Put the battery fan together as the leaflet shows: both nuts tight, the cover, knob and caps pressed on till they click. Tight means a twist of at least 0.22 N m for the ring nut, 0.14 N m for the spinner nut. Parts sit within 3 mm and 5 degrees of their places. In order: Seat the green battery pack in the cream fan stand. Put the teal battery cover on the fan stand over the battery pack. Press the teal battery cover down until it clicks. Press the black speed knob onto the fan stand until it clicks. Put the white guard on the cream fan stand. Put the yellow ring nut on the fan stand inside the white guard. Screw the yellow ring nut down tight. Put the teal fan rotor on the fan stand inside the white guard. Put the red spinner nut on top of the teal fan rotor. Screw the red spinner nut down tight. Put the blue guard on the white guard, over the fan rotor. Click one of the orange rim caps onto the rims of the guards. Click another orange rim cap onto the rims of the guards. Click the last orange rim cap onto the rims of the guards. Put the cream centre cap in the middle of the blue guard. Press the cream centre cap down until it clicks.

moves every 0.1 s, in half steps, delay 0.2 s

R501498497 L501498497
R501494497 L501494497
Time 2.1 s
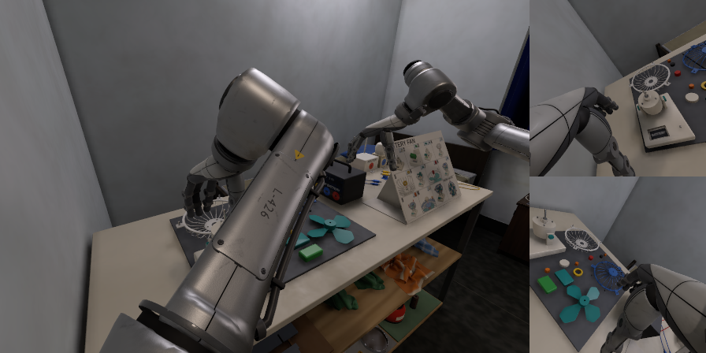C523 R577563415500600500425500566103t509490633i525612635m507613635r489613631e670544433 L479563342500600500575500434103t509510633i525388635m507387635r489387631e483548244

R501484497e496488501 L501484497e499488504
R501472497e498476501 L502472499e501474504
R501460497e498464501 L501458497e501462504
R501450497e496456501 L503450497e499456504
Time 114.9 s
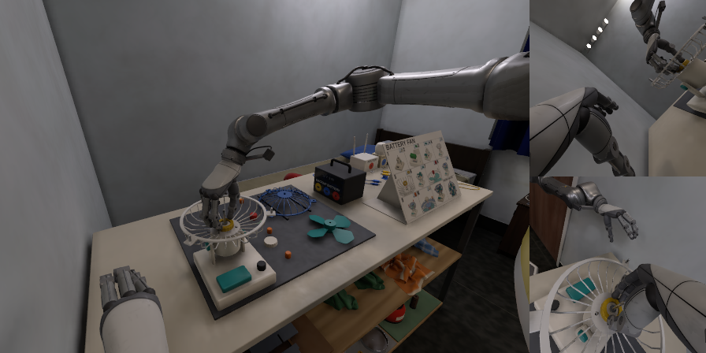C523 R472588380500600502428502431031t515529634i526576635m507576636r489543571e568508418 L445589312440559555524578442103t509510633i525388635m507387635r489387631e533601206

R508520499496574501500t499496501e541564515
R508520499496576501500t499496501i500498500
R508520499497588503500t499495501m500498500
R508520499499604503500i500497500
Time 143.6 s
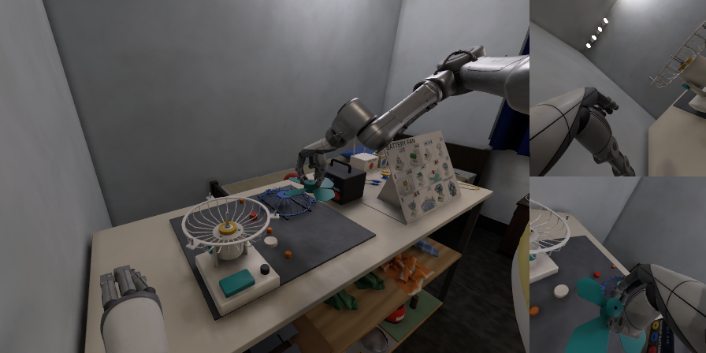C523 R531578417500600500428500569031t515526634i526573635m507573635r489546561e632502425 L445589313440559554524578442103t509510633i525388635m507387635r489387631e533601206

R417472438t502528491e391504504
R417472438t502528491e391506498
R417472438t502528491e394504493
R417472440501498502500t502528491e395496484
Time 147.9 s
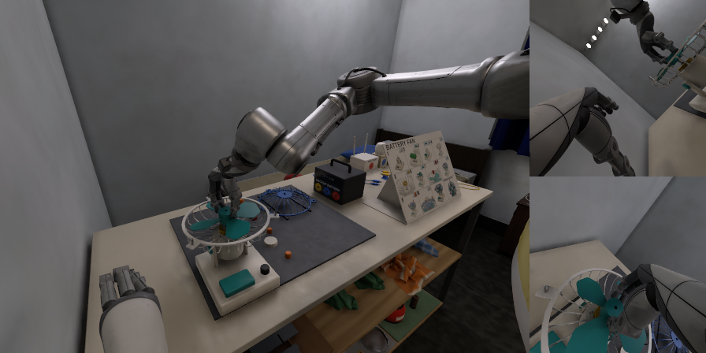C523 R474579376500600499428500570031t515526634i526573635m507573635r489547560e562513414 L445589313440559555524578442103t509510633i525388635m507387635r489387631e534600206

R501508497t501527491
R502508499t501527491
Rt501527492
Rt501527492
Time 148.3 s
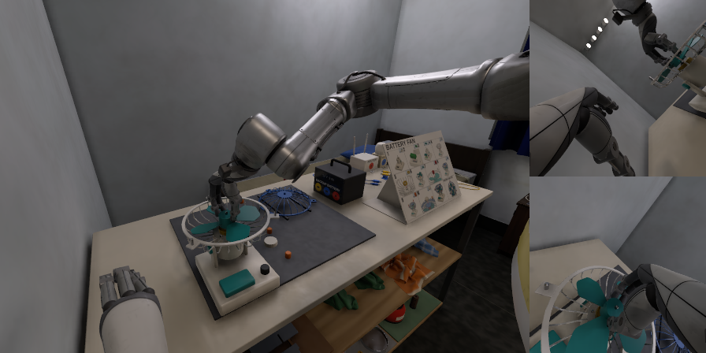C523 R474582376500600499428500570031t515526634i526573635m507573635r489547560e562515414 L445589313440559555524578442103t509510633i525388635m507387635r489387631e534600206

Rt501527492
Rt501528491
Rt500521494i498489497m500490496
Rt500507499i499496499m500497499
Rt500499500i500501500m500501500
hold
Ri500501500
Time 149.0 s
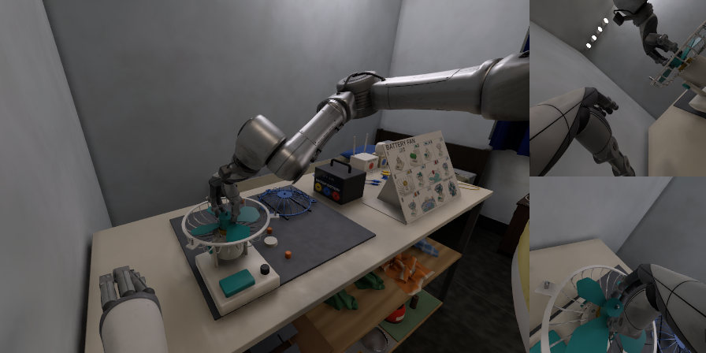C523 R474582376500600499428500570034t514524634i526575636m507574635r489547560e562515414 L445589313440559555524578442103t509510633i525388635m507387635r489387631e534600206

Rt500500499m500501500
R502494499t500498500i500503500m500503500
R503474503500496500500t499494500i500507500m500508500r500499503
R507458513500492500500t500500501i500501500m500501500r500498505
R509464526500486500500t500503500r500499506
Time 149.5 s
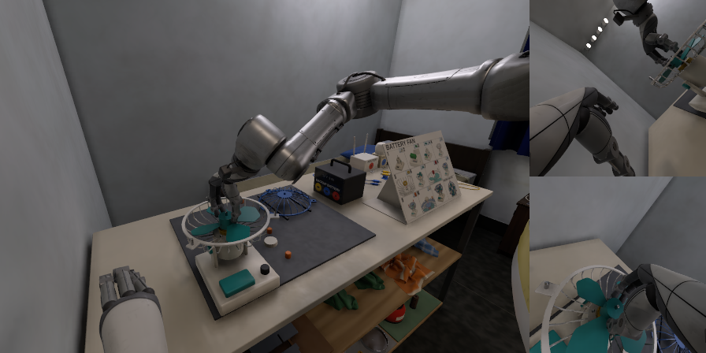C523 R474581376500600499428500569038t514523634i526577636m507577635r489547560e562514414 L445589313440559555524578442103t509510633i525388635m507387635r489387631e534601206

R512482545500478500500r500499506
R516496569500464500500i499498500r500499505e569480533 Le497502503
R522502588500452500500t500501500r500498504e585478538
R525504601500446500500r500499502e591474536
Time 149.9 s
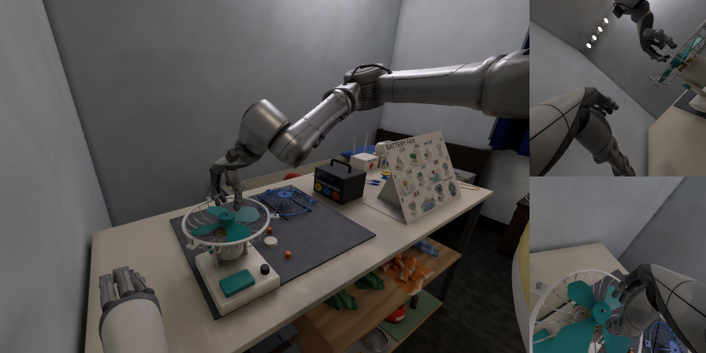C523 R475576383500600500419501559037t514524634i526577636m507577635r489545568e572509420 L445589312441559555524578442103t509510633i525388635m507387635r489387631e534601206

R527506607498442501500e583470526
R527504612498440501500
R526506610499440503500
R523504600499448503500
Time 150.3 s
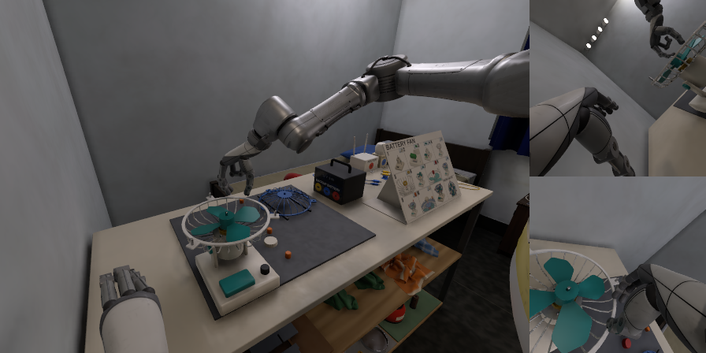C523 R480577402501600500404501527036t514524634i525576636m507577635r489543571e586504425 L445589313440559555524578442103t509510633i525388635m507387635r489387631e533601206

R519502589501454502500
R515510578503458501500e496526501
R514528565500462500500e494564502
R517554553500466500500
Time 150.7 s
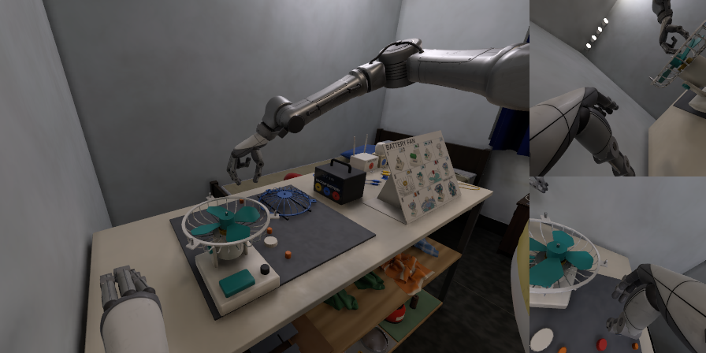C523 R484579424500600499401500488036t514524634i525576636m507577635r489543571e591496425 L445589313440559555524578442103t509510633i525388635m507387635r489387631e533601206

R513576542500474500500
R509596526502482499500
R504604511502490499500
R503596501e473566484
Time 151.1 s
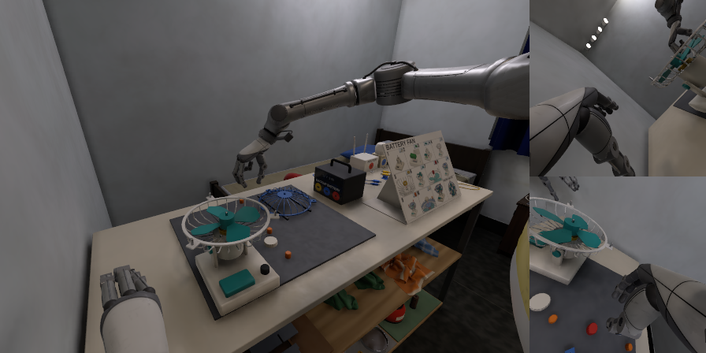C523 R487592437500600499407500463036t514524634i525576636m507577635r489543571e588515425 L445589313440559555524578442103t509510633i525388635m507387635r489387631e533601206

R502572499e474544486
R501542497
R501516497
hold
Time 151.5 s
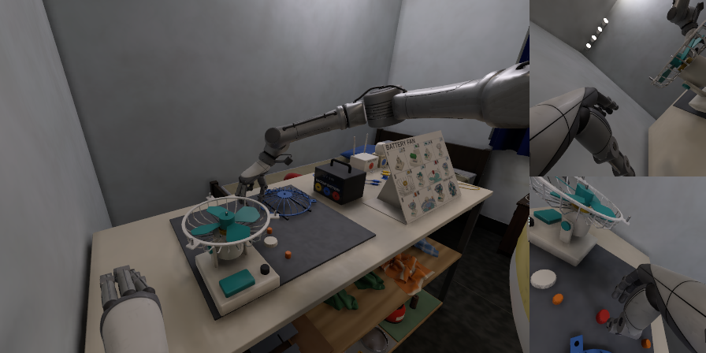C523 R487609438500600499408500460036t514524634i525576636m507577635r489543571e584524423 L445589313440559555524578442103t509510633i525388635m507387635r489387631e533601206

hold
hold
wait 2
R501496496
hold
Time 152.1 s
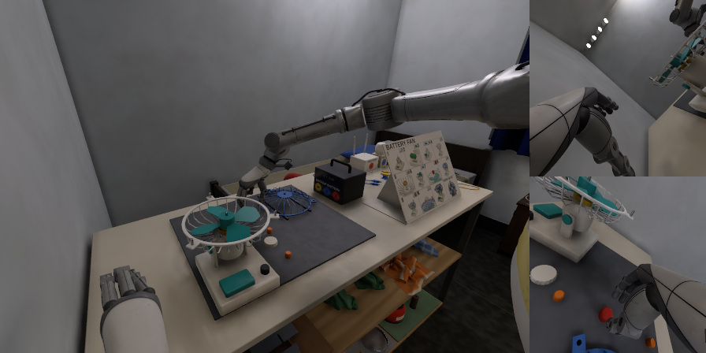C523 R487612438500600500408500460036t514524634i525576636m507577635r489543571e583526422 L445589313440559555524578442103t509510633i525388635m507387635r489387631e533601206

hold
hold
R500514500
R500530500
R502536499
